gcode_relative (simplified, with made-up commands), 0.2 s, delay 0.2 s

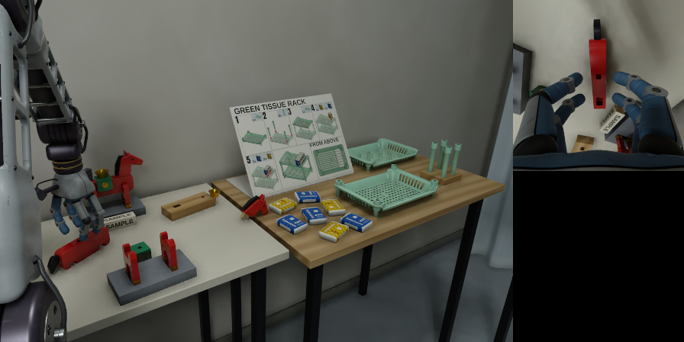R 750 241 74, 0 0 -100, 25 97 0, 44, tips 18 -30 147, 18 30 146, -18 30 146, -18 -30 146. Camera 62 -359 554, 90 23 -38, 24 -97 0

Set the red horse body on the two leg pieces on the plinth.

G91 G1 X-0.9 Y0.3 Z-8.3 A0.0 B0.0 C0.0 S41.5
M100 (thumb) 0.0 2.1 0.0
M100 (index) 0.0 -1.4 0.0
